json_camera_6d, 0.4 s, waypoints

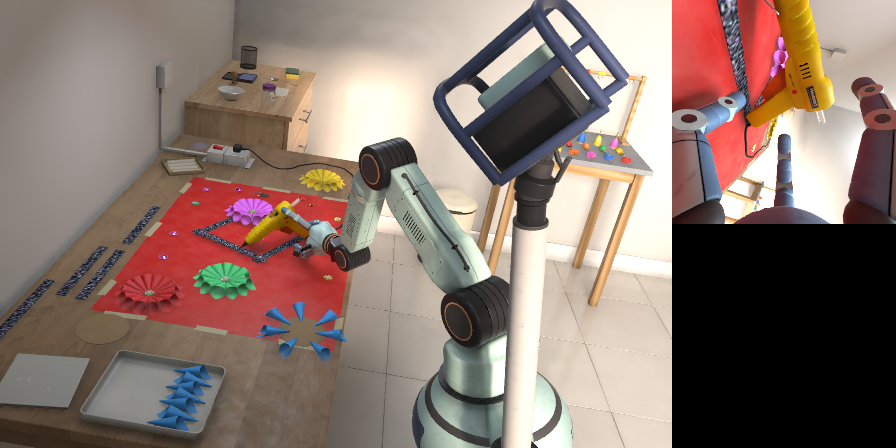R -97 12 1922, -55 -27 79, 26 -95 -14, 97, tips 0 -56 146, 75 43 144, -24 15 147. Base. Camera 1722, 13 -88 -45
{"arm": {"position": [-0.097, 0.012, 1.922], "rotation": [-0.791, -0.132, -0.598, 0.265, -0.954, -0.139], "gripper": 0.097, "thumb": [0.000, -0.056, 0.146], "index": [0.075, 0.043, 0.144], "middle": [-0.024, 0.015, 0.147]}, "base": [0.000, 0.000, 0.000]}

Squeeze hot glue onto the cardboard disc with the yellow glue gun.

{"arm": {"position": [-0.100, 0.009, 1.931], "rotation": [-0.789, -0.135, -0.599, 0.270, -0.953, -0.141], "gripper": 0.099, "thumb": [0.000, -0.056, 0.146], "index": [0.076, 0.043, 0.143], "middle": [-0.024, 0.015, 0.147]}, "base": [0.000, 0.000, 0.000]}
